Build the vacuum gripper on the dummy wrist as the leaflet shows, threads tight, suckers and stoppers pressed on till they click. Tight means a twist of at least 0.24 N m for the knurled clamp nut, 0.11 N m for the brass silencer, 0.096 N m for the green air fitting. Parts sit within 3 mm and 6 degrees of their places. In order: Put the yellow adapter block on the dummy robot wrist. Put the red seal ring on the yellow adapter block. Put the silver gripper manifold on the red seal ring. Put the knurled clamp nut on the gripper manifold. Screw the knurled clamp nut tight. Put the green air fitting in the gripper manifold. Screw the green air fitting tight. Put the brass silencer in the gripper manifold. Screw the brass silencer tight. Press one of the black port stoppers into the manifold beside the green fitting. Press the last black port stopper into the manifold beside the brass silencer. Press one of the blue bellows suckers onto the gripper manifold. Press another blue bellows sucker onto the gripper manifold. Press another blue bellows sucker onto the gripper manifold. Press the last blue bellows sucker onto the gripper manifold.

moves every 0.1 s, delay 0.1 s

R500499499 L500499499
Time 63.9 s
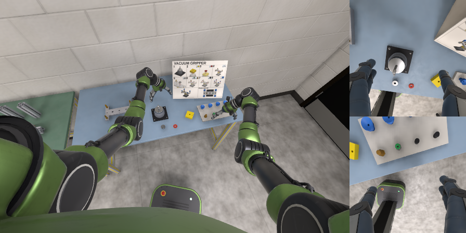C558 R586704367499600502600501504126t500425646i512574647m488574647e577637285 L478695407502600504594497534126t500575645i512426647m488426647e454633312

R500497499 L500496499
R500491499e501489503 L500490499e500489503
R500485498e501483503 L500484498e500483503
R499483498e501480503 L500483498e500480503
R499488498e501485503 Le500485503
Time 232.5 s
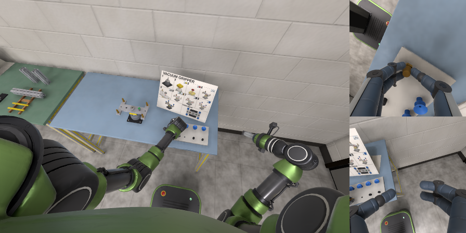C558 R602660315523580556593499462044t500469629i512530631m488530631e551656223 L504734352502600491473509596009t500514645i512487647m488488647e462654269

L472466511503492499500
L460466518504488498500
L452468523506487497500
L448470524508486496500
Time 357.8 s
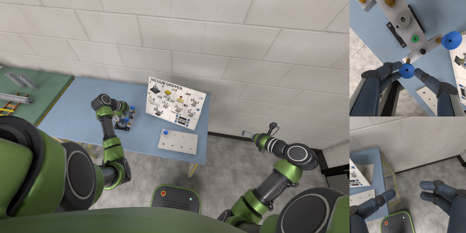C558 R602660315523580556593499462044t500469629i512530631m488530631e551656223 L424698362498600498578503562023t500521644i512481646m488480646e442654272

hold
L500501499
hold
hold
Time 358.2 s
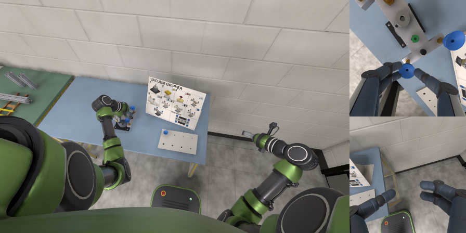C558 R602660315523580556593499462044t500469629i512530631m488530631e551656223 L424699362498600498578503562023t500521644i512481646m488480646e442654271

L500501499
L500502499
L500504499
L500505499
L500506499
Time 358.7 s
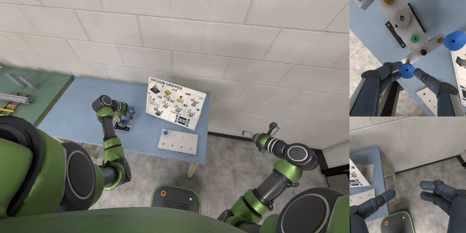C558 R602660315523580556593499462044t500469629i512530631m488530631e551656223 L424700362498600498578503563023t500521644i512481646m488480646e442654271

L500508499t500476490
L500508499
hold
L500507499
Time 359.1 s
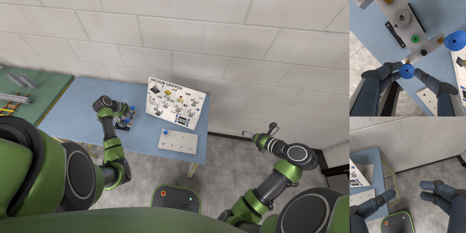C558 R602660315523580556593499462044t500469629i512530631m488530631e551656224 L424701362498600499578503563023t500521643i512481646m488481646e442654272

hold
hold
L500501499
L500497499
L500496499
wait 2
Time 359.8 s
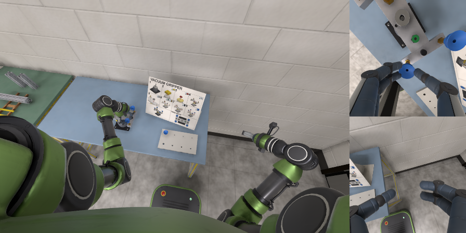C558 R602660315523580556593499462044t500469629i512530631m488530631e551656223 L424700362498600498578503563023t500521643i512481646m488480646e442654271

hold
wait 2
Lt500487496i500512496m500512496
Lt500499500i500501500m500501500
Lt500501500i500499500m500499500
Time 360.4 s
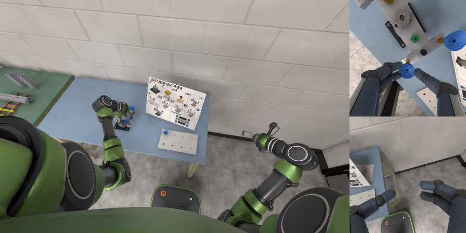C558 R602660315523580556593499462044t500469629i512530631m488530631e551656223 L424700361498600498578503563024t500521644i512480646m488480646e442654271

Lt500503500i500498500m500498500
Lt500503499i500497499m500497499
Lt500506500i500493499m500494499
Lt500506501i500493500m500493500
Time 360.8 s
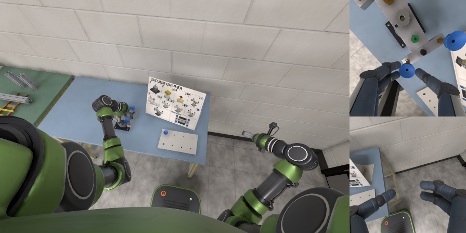C558 R602660315523580556593499462044t500469629i512530631m488530631e551656223 L424700362498600498578503563030t500524644i512477647m488477647e442654271

Lt500504501i500495500m500495500
Lt500502501
Lm500499500
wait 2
L500488499
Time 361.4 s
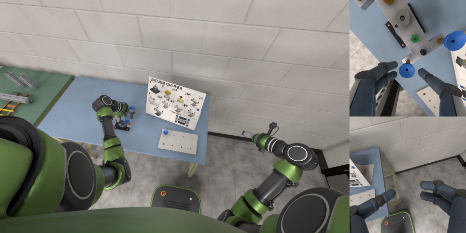C558 R602660315523580556593499462044t500469629i512530631m488530631e551656223 L424700362498600498578503562042t500530645i512471646m488471646e442654271

L503477498501501500500t500501500i500499500m500499500
L513470497506504501500
L526474495511508501500
L543485493516511502500
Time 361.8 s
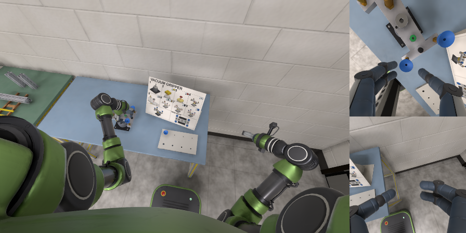C558 R602660315523580556593499462044t500469629i512530631m488530631e551656223 L426693361497600501579501561043t500531645i512470646m488470646e442654271

L555497492517513502500
L564509492516514502500
L566518492513515501500
L566525492509515500500
